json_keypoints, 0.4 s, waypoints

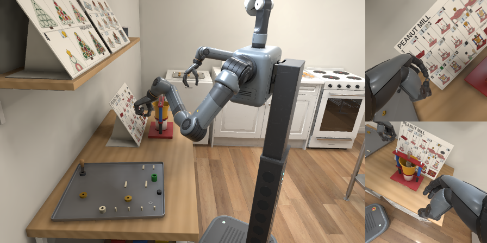R 514 -255 273, -32 13 -94, 83 51 -21, 40, tips 17 18 124, 26 75 125, 6 75 124, -15 75 121. L 573 208 185, 2 1 -100, -96 -29 -2, 3, tips 17 -31 108, 25 -56 110, 6 -45 65, -13 -42 58. Base. Camera -257 1271 739, 44 -81 -40, -87 -49 3
{"right": {"points": [552.1, -270.8, 385.6, 488.9, -270.5, 279.3, 538.8, -239.9, 266.6], "thumb": [16.5, 18.5, 123.8], "index": [26.1, 75.0, 124.5], "middle": [5.6, 74.8, 124.5], "ring": [-15.1, 75.2, 121.2]}, "left": {"points": [570.5, 207.1, 304.6, 561.9, 204.6, 184.3, 583.8, 211.4, 184.8], "thumb": [16.6, -31.2, 108.3], "index": [24.8, -56.5, 109.6], "middle": [5.6, -44.9, 65.1], "ring": [-13.5, -42.1, 58.0]}, "base": [0.0, 0.0, 0.000]}

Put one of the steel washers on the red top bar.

{"right": {"points": [552.0, -271.0, 385.6, 488.8, -270.7, 279.3, 538.7, -240.1, 266.6], "thumb": [16.6, 18.2, 123.9], "index": [26.0, 75.5, 124.7], "middle": [5.6, 74.5, 124.2], "ring": [-15.5, 75.5, 121.2]}, "left": {"points": [606.5, 58.7, 367.0, 598.5, 58.7, 246.8, 618.5, 59.0, 247.2], "thumb": [17.3, -36.1, 106.5], "index": [24.8, -51.6, 106.8], "middle": [5.6, -44.4, 65.8], "ring": [-13.3, -41.7, 58.1]}, "base": [0.0, 0.1, 0.000]}
